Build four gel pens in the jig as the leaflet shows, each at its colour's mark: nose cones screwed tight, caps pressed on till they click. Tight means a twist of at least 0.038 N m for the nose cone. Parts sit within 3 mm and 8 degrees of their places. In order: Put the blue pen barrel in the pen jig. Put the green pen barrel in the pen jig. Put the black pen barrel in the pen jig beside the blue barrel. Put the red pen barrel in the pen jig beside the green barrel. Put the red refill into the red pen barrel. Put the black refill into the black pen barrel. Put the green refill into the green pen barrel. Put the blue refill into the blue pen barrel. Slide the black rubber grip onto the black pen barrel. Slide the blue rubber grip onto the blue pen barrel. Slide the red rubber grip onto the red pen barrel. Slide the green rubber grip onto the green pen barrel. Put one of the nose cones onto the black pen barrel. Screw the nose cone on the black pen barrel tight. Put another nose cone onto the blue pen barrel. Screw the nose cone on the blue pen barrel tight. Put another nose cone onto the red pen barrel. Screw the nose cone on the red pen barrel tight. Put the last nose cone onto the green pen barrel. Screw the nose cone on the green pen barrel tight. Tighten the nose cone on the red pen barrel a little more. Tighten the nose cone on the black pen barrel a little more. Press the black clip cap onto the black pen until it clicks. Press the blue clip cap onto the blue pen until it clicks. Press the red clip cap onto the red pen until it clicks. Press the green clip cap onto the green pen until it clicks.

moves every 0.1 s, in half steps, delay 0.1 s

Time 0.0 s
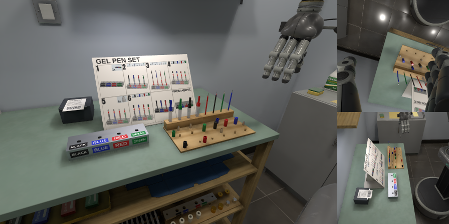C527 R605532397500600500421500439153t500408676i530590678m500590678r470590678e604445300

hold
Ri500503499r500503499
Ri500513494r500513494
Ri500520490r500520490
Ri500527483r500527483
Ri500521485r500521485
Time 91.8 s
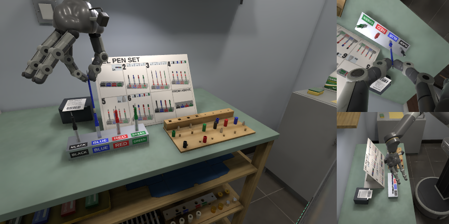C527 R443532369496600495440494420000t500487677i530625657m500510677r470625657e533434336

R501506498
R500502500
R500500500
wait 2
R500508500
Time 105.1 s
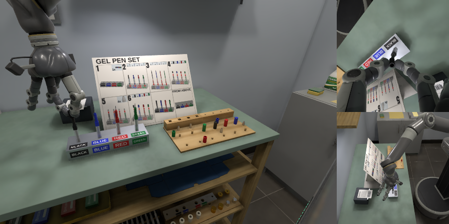C527 R427557363512599494409513538008t500481676i530625657m500512678r470625657e502451332

hold
R504500500505500512500t500503500m500498500e533480511
R508502498511500522500t500504499m500496499
R511500497512500527500t500506499m500494498
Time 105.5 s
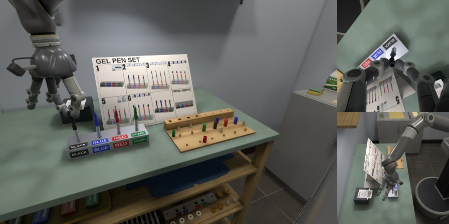C527 R427557363507600497408507539009t500481677i530625657m500513679r470625657e505449333

R507504495511500526500t500508497m500491496
R505510496505500519500t500509497m500488495
R504516497503500511500t500510496m500485494
R500518500
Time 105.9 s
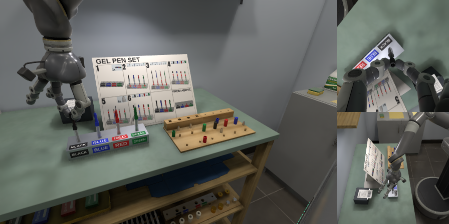C527 R428559363490599503408490539008t500482676i530625657m500514679r470625657e516441335

R500520500
R500518500e502514508
R500512500
R500506500
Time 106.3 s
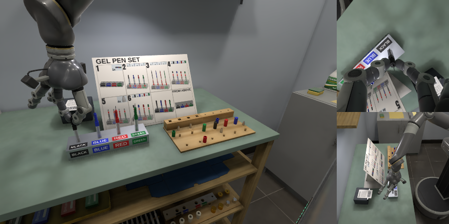C527 R428563363489599504408489538008t500483676i530625657m500514679r470625657e517443336

hold
hold
hold
Rt500501500m500498499
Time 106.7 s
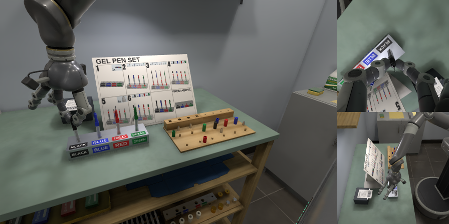C527 R428564363489599504408489539008t500483676i530625657m500514679r470625657e517444336

Rt500501500m500499500
Rt500499500m500501500
Rt500498500m500501500
Rt500497499m500502499
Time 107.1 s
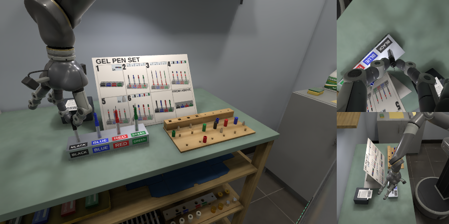C527 R428563363489599504408489539011t500482677i530625657m500516680r470625657e517444336

R500498500t500496499m500503499
R500488500t500493499m500507499
R500474500t500496500m500505499
R502456501t500498500
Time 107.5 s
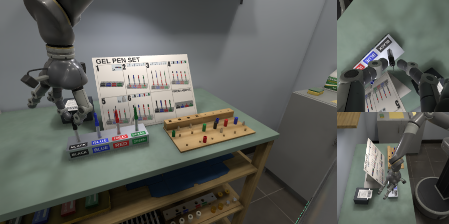C527 R428562363489599504408489539021t500476676i530625657m500520679r470625657e517443336

R504444500
R518444505
R534456512
R561470522500496500500
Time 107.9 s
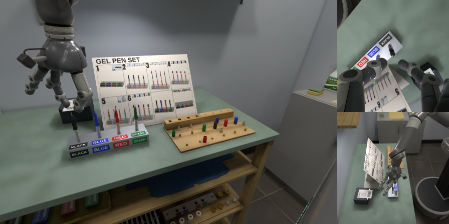C527 R431550363489599504408488538023t500476676i530625657m500522678r470625657e521437334

R586482531500492500500e571476507
R595492534498488499500
R599498536498486499500
R595502534498486499500
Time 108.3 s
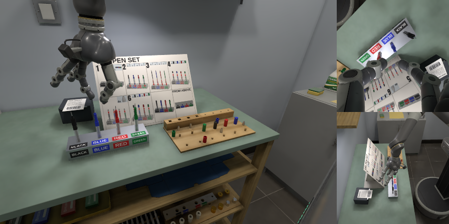C527 R449547370489599503406488532023t500476676i530625657m500522678r470625657e535431334

R595504534498484499500
R597508535500484500500e571500505
R597510535500484500500e571502505
R597512535499482497500e564504504
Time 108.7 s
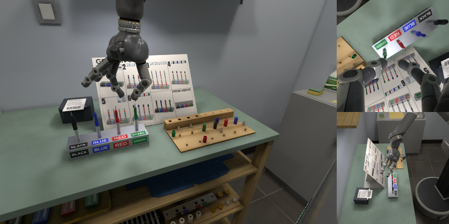C527 R471548378488599502403488520023t500476676i530625657m500522678r470625657e551429335

R597514535499480497500e561508502
R595516534500480500500e562510500
R595516534500482500500e560512499
R595516534501482498500e555516500
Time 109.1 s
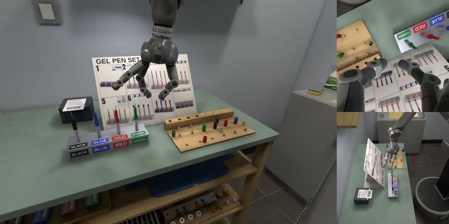C527 R492551386488599500401488505023t500476676i530625657m500522678r470625657e566430335

R593518535499482497500
R594522533499482497500
R595524534501482498500
R594524536500482500500
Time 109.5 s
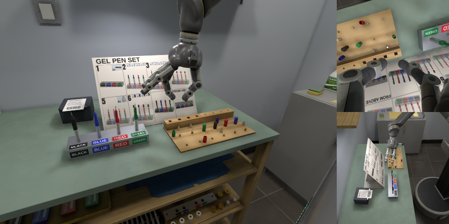C527 R513556394489599499401489490023t500476676i530625657m500522678r470625657e578434335

R594526533500484500500e550530500
R592530532501486498500e547532501
R590534531501486498500
R589538533501488498500
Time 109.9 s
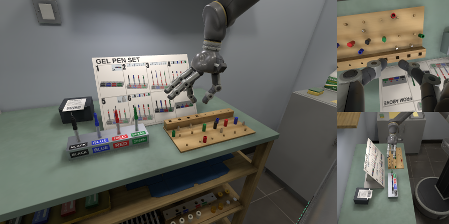C527 R534562402490599497403489478023t500476676i530625657m500522678r470625657e589440335

R585544533500492500500
R574550527500494500500
R559552521
R534544512
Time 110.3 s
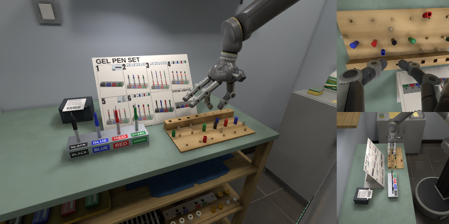C527 R552572408489599496405489471023t500476676i530625657m500522678r470625657e596449336

R513530505
R504514500
hold
R500500500
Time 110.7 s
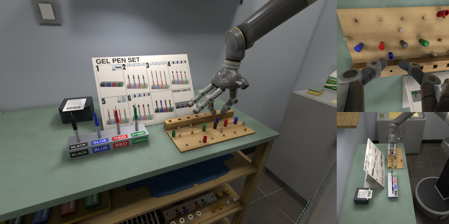C527 R555578409490599496405489471023t500476676i530625657m500522678r470625657e598454338

hold
hold
R498506499
R498516499e505516503
R498524499
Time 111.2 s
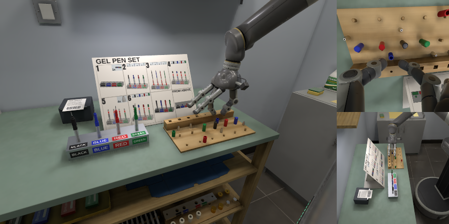C527 R555579409490599497405489471023t500476676i530625657m500522678r470625657e597454338

R500528500
R500526500
R500524500
R500518500
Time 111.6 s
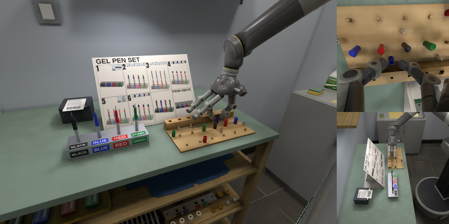C527 R555585409490599496405489472023t500476676i530625657m500522678r470625657e598459339

R500514500
hold
hold
Rt500501500
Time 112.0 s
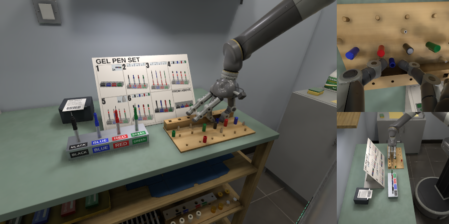C527 R555587409490599497405489471023t500476676i530625657m500522678r470625657e598461340

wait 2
Rt500507500m500491501
hold
Rm500490500
hold
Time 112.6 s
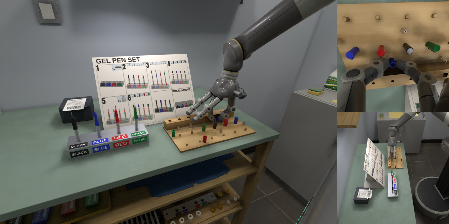C527 R555587409490599497405489472011t500481676i530625657m500515679r470625657e598460340

Rt500504500m500492498
Rt500506499m500489496
Rt500507499m500488495
Rt500508498m500487494
